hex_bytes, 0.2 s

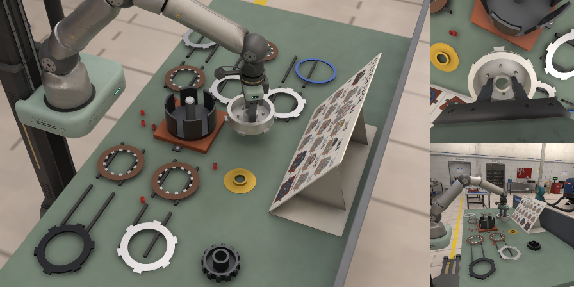R 84 1089 1155, 0 100 0, -11 0 99, 40. Base. Camera 1178, -1 73 69, 100 1 0

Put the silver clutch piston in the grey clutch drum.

93886063D800800800B80800800800
